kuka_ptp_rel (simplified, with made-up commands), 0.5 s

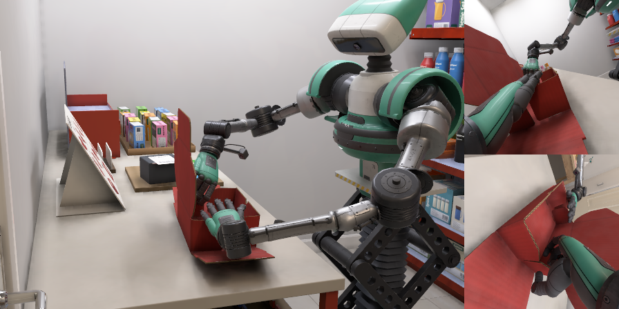R joints 54 50 -60 109 66 -55 -46, 508 -111 928, 47 -12 -88, 7 99 -10, 21, tips 17 22 107, 17 72 108, 6 43 74, -10 40 66, -21 39 60. L joints 51 40 -56 63 137 -80 -88, 474 126 902, -21 -60 -77, -3 79 -61, 30, tips 56 -104 74, 27 -143 97, 4 -153 102, -18 -145 98, -39 -122 87. Torso joints 296. Base. Camera 839 1270 1379, -29 -93 -22, -95 30 1

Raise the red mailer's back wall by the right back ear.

R: PTP_REL {A1 -0.09, A2 0.24, A3 0.04, A4 0.39, A5 -0.11, A6 0.05, A7 0.19}
L: PTP_REL {A1 0.06, A2 0.25, A3 0.19, A4 0.53, A5 -0.05, A6 0.09, A7 0.38}
L: GRIP(28.8)
L: SET_thumb({thumb_x -1.7, thumb_y -1.0, thumb_z -0.3})
L: SET_little({little_x -0.6, little_y -2.9, little_z -4.5})
